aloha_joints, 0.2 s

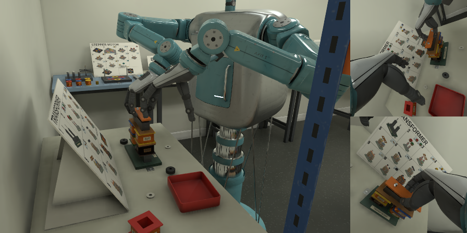R joints 102 7 -105 106 56 -91 117, 467 10 164, 2 -1 -100, 97 -24 3, 25, tips 15 26 124, 21 66 125, 4 66 125. L joints 66 54 -46 105 84 -75 -12, 505 226 228, 0 0 -100, -59 81 0, 96, tips 15 12 123, 21 -105 124, 4 -106 125. Torso joints 312. Base. Camera 875 747 451, -56 -75 -34, -80 59 2
[1.158, 0.938, -0.809, 1.828, 1.469, -1.314, -0.208, 1.00, 0.015, 0.012, 0.123, 0.021, -0.105, 0.124, 0.004, -0.106, 0.125, 1.785, 0.115, -1.839, 1.842, 0.978, -1.588, 2.039, 0.26, 0.015, 0.026, 0.124, 0.021, 0.066, 0.125, 0.004, 0.066, 0.125, 0.312, 0.000, 0.000, 0.000]

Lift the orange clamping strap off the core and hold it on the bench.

[1.158, 0.938, -0.809, 1.829, 1.469, -1.314, -0.208, 1.00, 0.016, 0.012, 0.124, 0.021, -0.105, 0.124, 0.004, -0.107, 0.125, 1.817, 0.125, -1.801, 1.854, 1.016, -1.614, 2.018, 0.10, 0.016, 0.040, 0.120, 0.021, 0.055, 0.122, 0.004, 0.060, 0.123, 0.312, 0.000, 0.000, 0.000]
